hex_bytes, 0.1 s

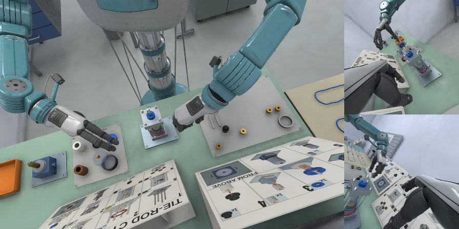R -236 465 169, 46 88 -11, 71 -44 -55, 96, tips 15 -12 123, 21 106 124, 4 106 125. L -1 512 213, 0 100 0, 93 0 38, 23, tips 15 -20 125, 16 -72 126, 6 -43 75. Base. Camera 669, -9 90 43, 99 10 0

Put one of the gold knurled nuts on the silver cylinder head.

80080080080080080000080080080080080080080080080075F8B089580280479EE1A7FF7E38067FA7F3805800800800800800800
